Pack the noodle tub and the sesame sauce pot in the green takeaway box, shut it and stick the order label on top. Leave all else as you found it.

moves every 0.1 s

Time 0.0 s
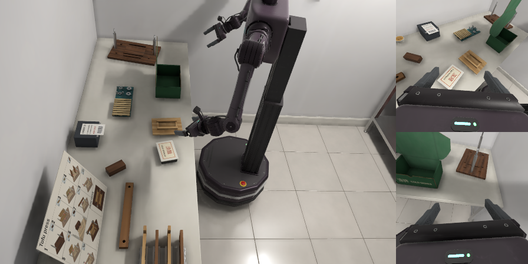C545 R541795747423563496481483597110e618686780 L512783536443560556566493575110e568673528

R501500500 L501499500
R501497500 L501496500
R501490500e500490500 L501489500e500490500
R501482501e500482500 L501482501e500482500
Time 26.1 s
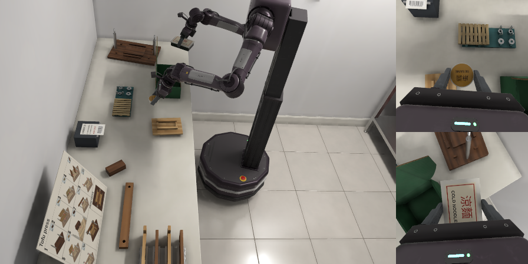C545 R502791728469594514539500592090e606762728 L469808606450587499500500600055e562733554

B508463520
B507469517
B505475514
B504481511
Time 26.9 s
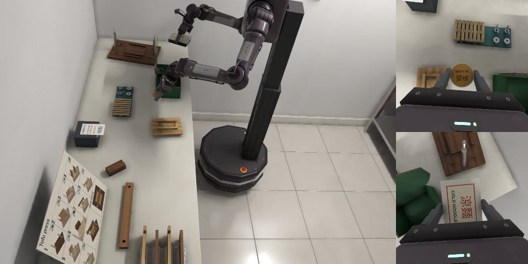C545 R498791737468594512534500594090e601762745 L472808613450587497494500600055e569733569

hold
hold
hold
hold
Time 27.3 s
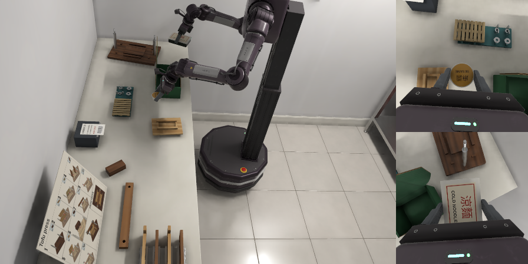C545 R498791736468594512534500594090e601762745 L472808613450587497494500600055e569733569

hold
hold
hold
R502500500500499500500 L503499503
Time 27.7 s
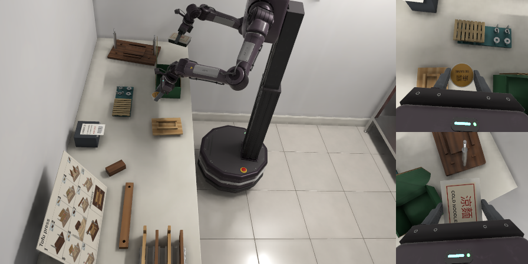C545 R498791736468594512534500594090e601762745 L472808613450587497494500600055e569733569

R504504498500493500500 L514499517
R506509496500487500500 L524500532
R507510495500484501500 L527500539
R507511494500484501500 L524500540
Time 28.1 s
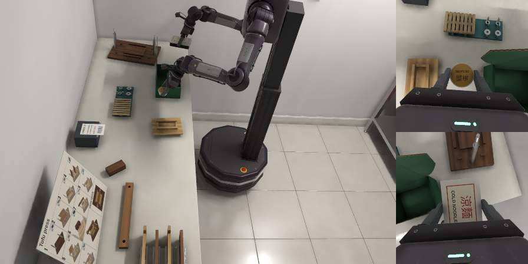C545 R500795734466594505514499599090e604763743 L481809627450587497494500600055e570735570

R507511494499484500500 L519500540
R507511494499484499500 L513500540
R506511493500484500500 L507501541
R506510494500485500500 L502500542
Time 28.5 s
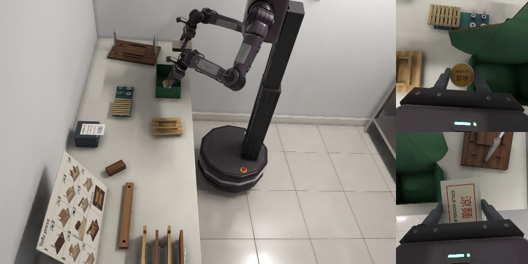C545 R502801731466594496489500599090e607763738 L485809645450587497494500600055e567742578

R505506497500491500500 L497500543
R503501499 L493500543
L489500544
L488500542
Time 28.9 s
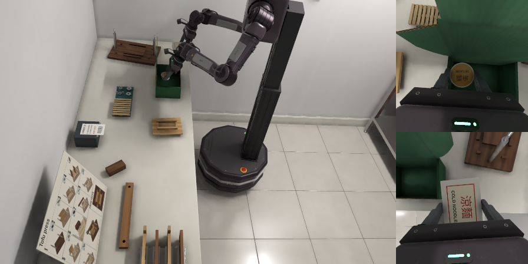C545 R503802731466594495484500599090e608763737 L480810664450587496494501600055e559747593

L492499525
L498499508
hold
hold
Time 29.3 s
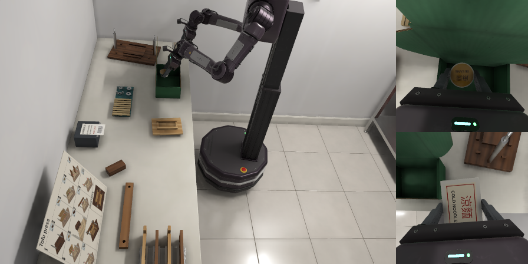C545 R503802731466594495484500599090e608763737 L478810668450587497494500600055e556748598

hold
hold
hold
R500499500 L501499499e502502500
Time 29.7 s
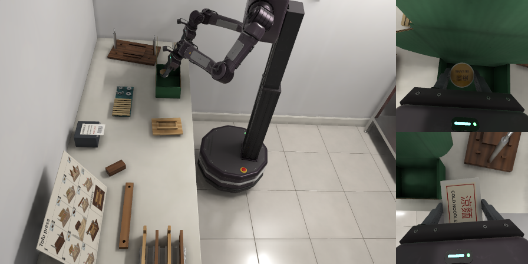C545 R503802731466594495484500599090e608763737 L478810668450587497494500600055e556748598

Le502502500
hold
hold
hold
L496512499
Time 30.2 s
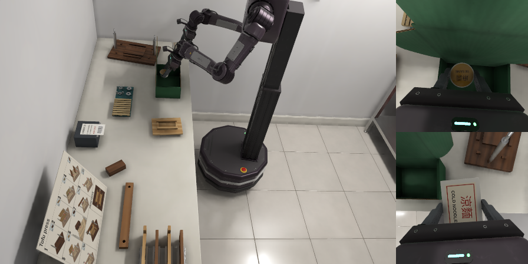C545 R503802731466594495484500599090e607763737 L478810668450587497494500600055e556748598

L491524499
R501499500 L492529499
L496531499
L500533499
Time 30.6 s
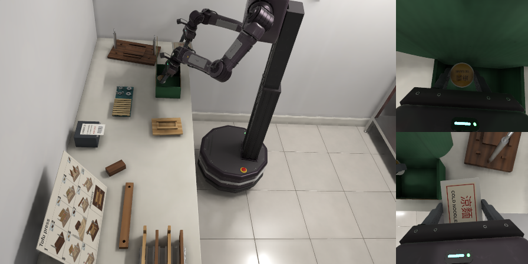C545 R503802731466594495484500599090e607763737 L475823668450587496494501600055e553747600

L502533499
L502527500
L501521500
L501515500
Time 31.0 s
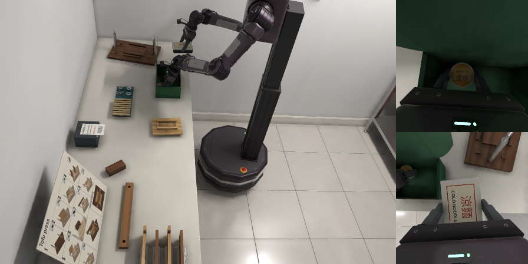C545 R503802731466594495484500599090e607763737 L475836667450587497494500600055e551748605

L501511499500500500513
L501505500
L502501500
hold
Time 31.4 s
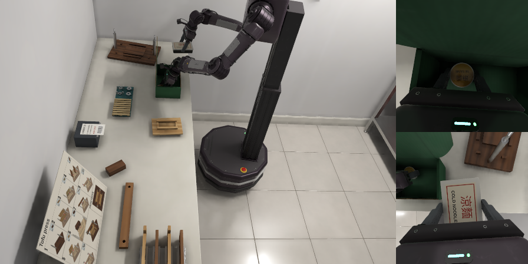C545 R503802731466594495484500599090e607763737 L475839667450587497494500600059e551748606

hold
hold
L501497500
L501486500
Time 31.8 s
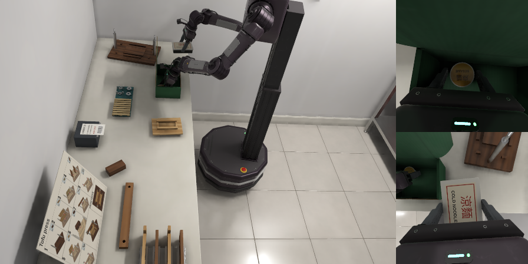C545 R503802731466594495484500599090e607763737 L475838667450587496494501600068e551748606

L502474500e504499490
L503463500
L505457499
L505454498500501500500
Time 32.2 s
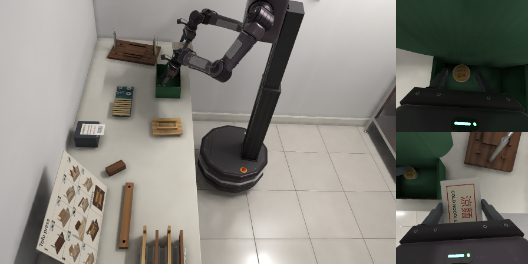C545 R503802731466594495484500599090e607763737 L477821667450587497494500600068e553747600

R500499497 L506455497500503500472
R492501480500501500500 L504465491501508501500
R484504462500503500500 L503477484501513500500
R481506454500503500500 L502484480500516500500
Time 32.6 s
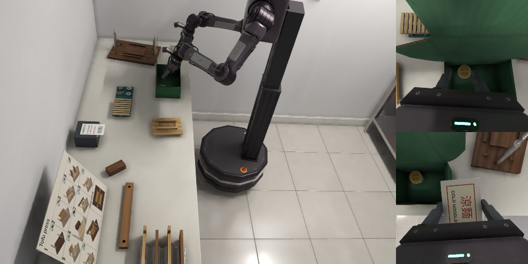C545 R498804719467594496487500599090e603763742 L478807662450586505509499600042e557746591

R481506453500503501500 L502487478500517500500e508489475
R481505453500503501500 L503488478501517500500e508487474
R481505454500503500500 L504488479501518500500
R481505454499503500500 L503487478501518501500
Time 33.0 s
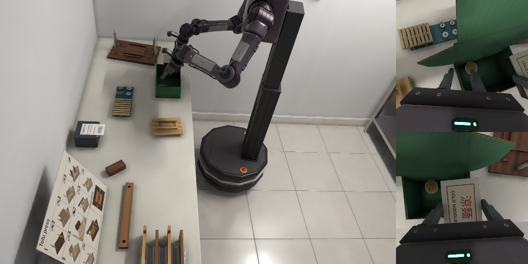C545 R490807698466594498492499600090e588760744 L479802653453586520536499593040e561739579

R483504457499502501500 L503488478501518501500
R490501473500501501500 L504488479501518500500
L505488479501518500500
L505487480501518500500
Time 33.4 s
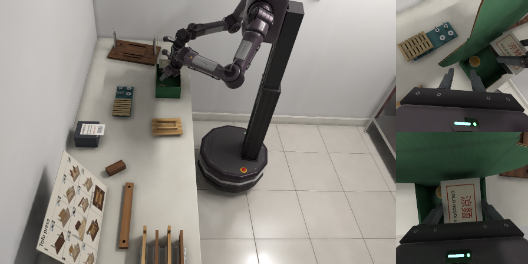C545 R486808688466594499494499600090e579757740 L481797642460585533561498580040e564730569

L505487480501518500500
L504487479501518501500
L503488479501518501500
L500490481501517500500
